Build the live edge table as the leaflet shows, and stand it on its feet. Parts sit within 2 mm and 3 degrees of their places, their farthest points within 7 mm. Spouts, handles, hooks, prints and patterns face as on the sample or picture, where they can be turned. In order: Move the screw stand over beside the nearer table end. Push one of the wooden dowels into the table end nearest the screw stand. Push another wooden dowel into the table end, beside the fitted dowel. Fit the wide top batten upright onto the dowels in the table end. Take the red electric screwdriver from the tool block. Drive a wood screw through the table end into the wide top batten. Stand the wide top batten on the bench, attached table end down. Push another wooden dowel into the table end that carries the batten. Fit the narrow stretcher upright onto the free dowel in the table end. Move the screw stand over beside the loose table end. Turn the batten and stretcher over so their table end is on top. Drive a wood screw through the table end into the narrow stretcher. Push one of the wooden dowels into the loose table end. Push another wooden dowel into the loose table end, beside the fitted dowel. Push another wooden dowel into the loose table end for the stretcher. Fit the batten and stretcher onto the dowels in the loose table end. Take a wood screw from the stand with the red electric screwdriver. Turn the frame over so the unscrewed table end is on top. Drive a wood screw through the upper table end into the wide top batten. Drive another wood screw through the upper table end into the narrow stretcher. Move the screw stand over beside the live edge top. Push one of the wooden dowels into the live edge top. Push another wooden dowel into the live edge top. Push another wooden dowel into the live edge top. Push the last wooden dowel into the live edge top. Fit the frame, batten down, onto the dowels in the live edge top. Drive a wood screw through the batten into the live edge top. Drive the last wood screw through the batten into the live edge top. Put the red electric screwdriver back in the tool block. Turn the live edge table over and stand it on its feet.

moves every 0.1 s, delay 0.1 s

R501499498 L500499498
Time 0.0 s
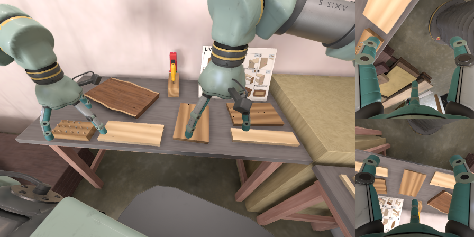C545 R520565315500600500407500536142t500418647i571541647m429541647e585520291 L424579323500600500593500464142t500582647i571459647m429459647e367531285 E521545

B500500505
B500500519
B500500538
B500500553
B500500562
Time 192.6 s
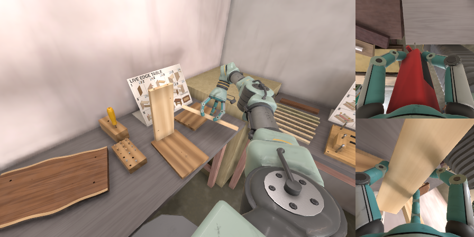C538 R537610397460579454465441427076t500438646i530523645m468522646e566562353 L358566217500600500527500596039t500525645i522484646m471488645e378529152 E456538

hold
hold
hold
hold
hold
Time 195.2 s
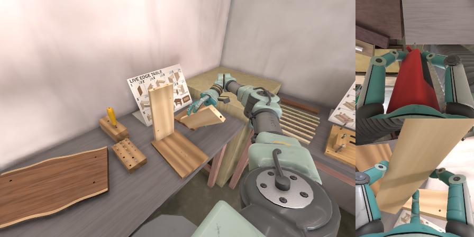C537 R517595378437533430428440536076t500438646i529522645m467521645e570568350 L358566217500600500527500596039t500525645i522484646m471488645e378529152 E456538

R487488484476510493500
R487487485476510493500
R487488485476510493500
R486488485476510493500
R487489485476509493500
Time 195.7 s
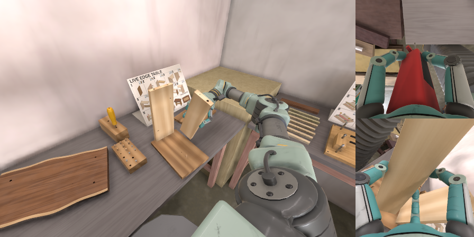C537 R510590372429515432431468565076t500438646i529522645m467521645e578571346 L358566217500600500527500596039t500525645i522484646m471488645e378529152 E456538

R488491486477508493500
R490497488480506495500
R492502491485504496500
R495509494491502498500
R498512496495501499500
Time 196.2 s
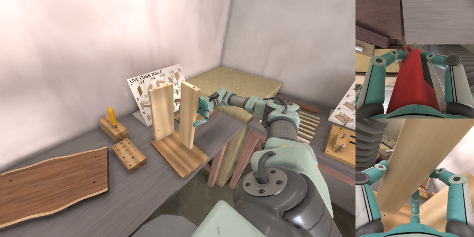C537 R505589367422501437437497577076t500438646i529522645m467522645e582571344 L358566217500600500527500596039t500525645i522484646m471488645e378529153 E456538

R499511498
R500508499
hold
R501500498
hold
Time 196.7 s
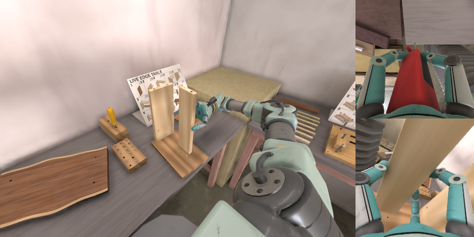C537 R504593367422499437437499578076t500438646i529522645m467522645e581573344 L358566217500600500527500596039t500525645i522484646m471488645e378529152 E456538

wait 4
R501498499
R501498500
hold
hold
hold
R500500499
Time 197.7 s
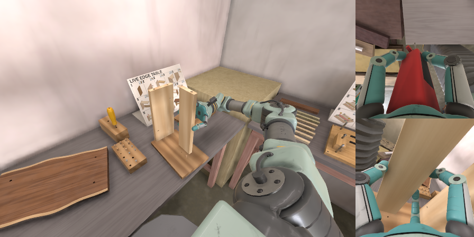C537 R504593367422499437437499578076t500438646i529522645m467522645e581573344 L358566217500600500527500596039t500525645i522484646m471488645e378529152 E456538

R500503499500499499500
R499507499
R498510500500499500500
R498511500501499500500
R498510500501499500500
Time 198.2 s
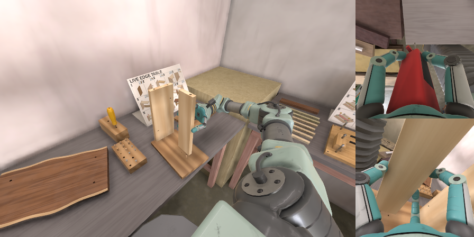C537 R503597367423500436436499577076t500438646i529522645m467522645e579575345 L358566217500600500527500596039t500525645i522484646m471488645e378529152 E456538

R499508500
R499506499500499500500
R500504499
R500503498
R501503498
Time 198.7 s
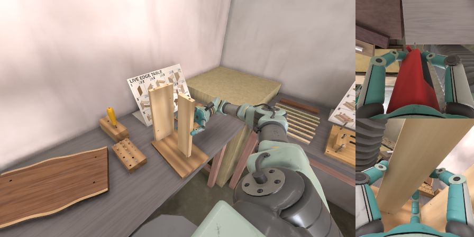C537 R503601368424500435435499576076t500438646i529522645m467522645e576577345 L358566217500600500527500596039t500525645i522484646m471488645e378529152 E456538

R501503498
R501503499
R500502499
R501502499
R501502498
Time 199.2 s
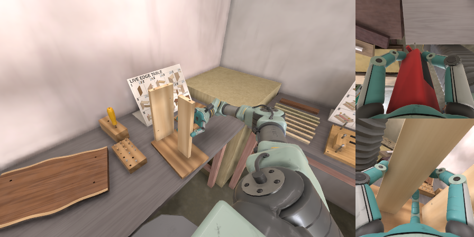C537 R503602368424500435435499576076t500438646i529522645m467522645e576578346 L358566217500600500527500596039t500525645i522484646m471488645e378529153 E456538

hold
R501501499501500500500
R501501499
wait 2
R501503499t500551488i485470488m514473491
R501505499t500556485i478466484m521469487
R501507499500500500500t500552487i479465483
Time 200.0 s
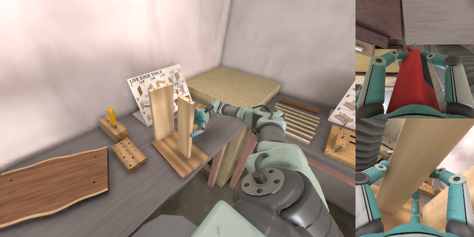C537 R503603368424500435435499576073t500438646i527522645m471521645e575579346 L358566217500600500527500596039t500525645i522484646m471488645e378529153 E456538

R501509499i480465484m517468487
R501510499i483465485m514468488
R501511499
R501512499
R501512498
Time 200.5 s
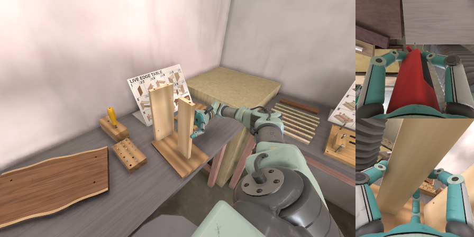C537 R503605368424499435435500576072t500437646i526521645m472521645e574580346 L358566217500600500527500596039t500525645i522484646m471488645e378529153 E456538

R501511498
Rt500554487i467476478m532476479
hold
R501507499i472475480m528476481
Ri490473490m511474490
